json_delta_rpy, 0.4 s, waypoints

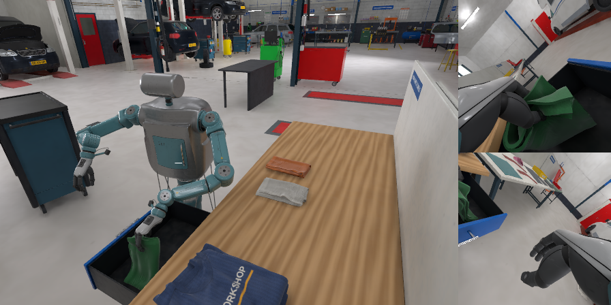R 493 -256 933, 0 0 -100, 100 0 0, 36, tips 15 21 125, 21 72 125, 4 73 125. L 628 129 790, 32 -5 -95, -94 14 -32, 4, tips 19 -35 125, 21 -55 127, 7 -54 126. Base. Camera 1238 748 1623, -84 -30 -45, -33 94 -3

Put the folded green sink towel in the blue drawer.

{"right": {"position": {"x": -0.2, "y": 0.3, "z": 0.2}, "thumb": {"thumb_x": -0.2, "thumb_y": -0.6, "thumb_z": -0.2}}, "left": {"position": {"x": -74.6, "y": 11.6, "z": -80.8}, "rotation": {"roll": 1.0, "pitch": 4.3, "yaw": -0.2}, "grip": 0.00, "thumb": {"thumb_x": 1.3, "thumb_y": -39.1, "thumb_z": -20.7}, "index": {"index_x": -2.0, "index_y": 29.0, "index_z": -14.9}, "middle": {"middle_x": -2.1, "middle_y": 14.4, "middle_z": -8.1}}, "base": {"forward": 0.1, "left": -0.1, "turn_left": 0.0}}
